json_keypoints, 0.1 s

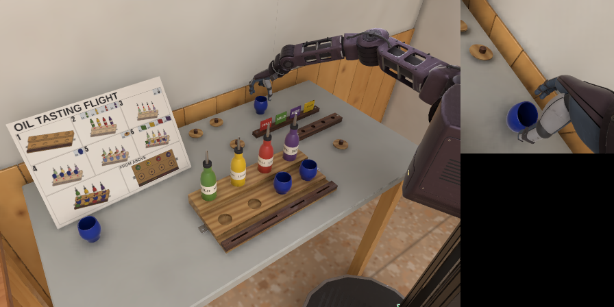R 664 -329 80, 0 0 -100, 99 -15 0, 66, tips 13 0 104, 20 79 105, 5 79 105, -9 34 56, -18 33 50. Base. Camera 188 689 766, 39 -64 -66, -86 -52 0
{"arm": {"points": [664.9, -329.2, 199.6, 621.6, -322.7, 79.8, 707.1, -335.3, 79.4], "thumb": [12.7, -0.4, 104.4], "index": [20.1, 78.8, 105.3], "middle": [5.5, 78.6, 105.1], "ring": [-8.6, 33.9, 55.6], "little": [-17.6, 33.0, 49.8]}, "base": [0.0, 0.0, 0.000]}

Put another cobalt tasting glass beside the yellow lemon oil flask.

{"arm": {"points": [662.7, -327.6, 173.8, 620.2, -321.9, 53.6, 705.7, -334.5, 53.9], "thumb": [12.9, -1.1, 104.2], "index": [20.1, 79.3, 105.0], "little": [-18.1, 33.1, 49.2]}, "base": [0.0, 0.1, 0.000]}
